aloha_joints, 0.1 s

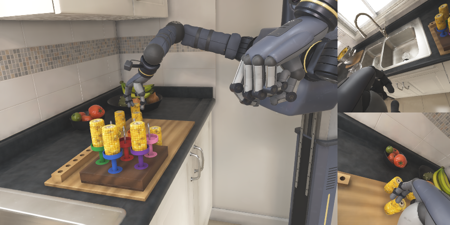R joints 110 34 -111 102 -107 98 -57, 561 -212 154, 0 0 -100, 52 -85 0, 53, tips 15 13 124, 23 80 125, 6 81 125, -10 40 66, -21 40 59. L joints 115 89 -81 108 94 -86 11, 440 440 307, 0 0 -100, -99 17 0, 6, tips 17 -32 106, 18 -63 108, 7 -43 74, -10 -40 66, -22 -39 60. Torso joints 732. Base. Camera 684 791 437, -23 -92 -31, -96 26 -6
[2.000, 1.557, -1.408, 1.889, 1.648, -1.493, 0.191, 0.07, 0.017, -0.032, 0.106, 0.018, -0.063, 0.108, 0.007, -0.043, 0.074, -0.010, -0.040, 0.066, -0.022, -0.039, 0.060, 1.913, 0.593, -1.934, 1.777, -1.866, 1.710, -0.992, 0.55, 0.015, 0.013, 0.124, 0.023, 0.080, 0.125, 0.006, 0.081, 0.125, -0.010, 0.040, 0.066, -0.021, 0.040, 0.059, 0.732, 0.000, 0.000, 0.000]

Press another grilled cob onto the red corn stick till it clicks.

[2.000, 1.557, -1.408, 1.890, 1.647, -1.493, 0.191, 0.07, 0.017, -0.032, 0.106, 0.018, -0.062, 0.108, 0.007, -0.044, 0.073, -0.010, -0.040, 0.066, -0.022, -0.040, 0.059, 1.903, 0.711, -1.971, 1.819, -1.915, 1.688, -1.000, 0.55, 0.015, 0.013, 0.124, 0.023, 0.081, 0.125, 0.006, 0.081, 0.125, -0.010, 0.040, 0.066, -0.021, 0.040, 0.059, 0.732, 0.000, 0.000, 0.001]
